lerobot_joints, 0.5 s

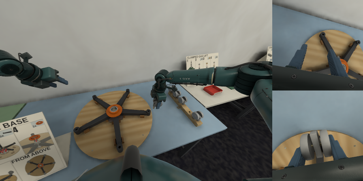R joints 95 30 -113 85 -83 70 136, 513 -151 128, 0 0 -100, -99 -13 0, 47. L joints 96 79 -87 113 73 -67 51, 512 379 307, 61 0 -79, 19 -97 15, 48. Torso joints 424. Base. Camera 114 -3 582, 77 -3 -64, -4 -100 0
{"right_j1.pos": 95.2, "right_j2.pos": 29.6, "right_j3.pos": -113.1, "right_j4.pos": 85.1, "right_j5.pos": -83.4, "right_j6.pos": 70.0, "right_j7.pos": 135.8, "right_grip.pos": 42, "left_j1.pos": 95.9, "left_j2.pos": 79.0, "left_j3.pos": -86.6, "left_j4.pos": 112.7, "left_j5.pos": 73.2, "left_j6.pos": -67.0, "left_j7.pos": 50.8, "left_grip.pos": 44, "t1.pos": 423.8, "forward.pos": 0.0, "left.pos": 0.0, "turn_left.pos": 0.0}

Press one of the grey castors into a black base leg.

{"right_j1.pos": 93.5, "right_j2.pos": 24.9, "right_j3.pos": -113.2, "right_j4.pos": 83.0, "right_j5.pos": -83.9, "right_j6.pos": 68.9, "right_j7.pos": 149.9, "right_grip.pos": 33, "left_j1.pos": 96.0, "left_j2.pos": 79.1, "left_j3.pos": -86.6, "left_j4.pos": 112.8, "left_j5.pos": 73.2, "left_j6.pos": -67.0, "left_j7.pos": 50.8, "left_grip.pos": 44, "t1.pos": 423.8, "forward.pos": 0.0, "left.pos": 0.0, "turn_left.pos": 0.0}
